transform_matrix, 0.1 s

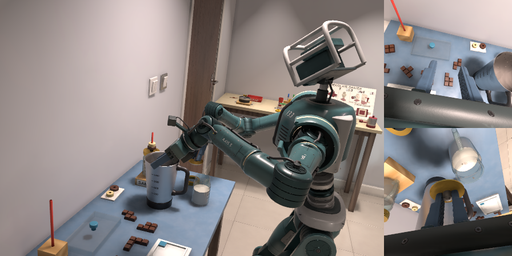R 453 31 184, 14 38 -91, -94 33 -1, 15. L 481 363 292, 73 1 -69, 2 -100 0, 40. Base. Camera 108 1249 745, 28 -90 -33, -94 -33 10
right matrix: -0.301 -0.943 0.142 0.453 -0.862 0.333 0.381 0.031 -0.407 -0.008 -0.914 0.184; gripper: 0.015
left matrix: 0.686 0.018 0.728 0.481 0.013 -1.000 0.013 0.363 0.728 0.000 -0.686 0.292; gripper: 0.040
base: 0.000 0.000 0.000

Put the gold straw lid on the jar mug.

right matrix: -0.155 -0.985 0.071 0.420 -0.897 0.170 0.408 0.051 -0.414 0.000 -0.910 0.169; gripper: 0.011
